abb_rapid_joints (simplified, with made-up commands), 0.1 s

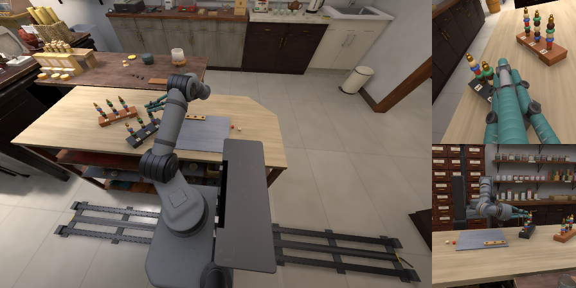R joints 49 51 54 79 18 125 150, 363 -472 155, 93 29 -22, 36 -82 45, 17. Torso joints 677. Camera -53 96 661, 6 -59 -81, -100 -10 0
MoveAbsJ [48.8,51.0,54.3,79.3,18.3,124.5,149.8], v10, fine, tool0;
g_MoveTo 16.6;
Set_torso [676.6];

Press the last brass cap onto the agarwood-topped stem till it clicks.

MoveAbsJ [48.7,51.1,55.0,79.4,18.6,123.9,149.4], v50, fine, tool0;
g_MoveTo 9.2;
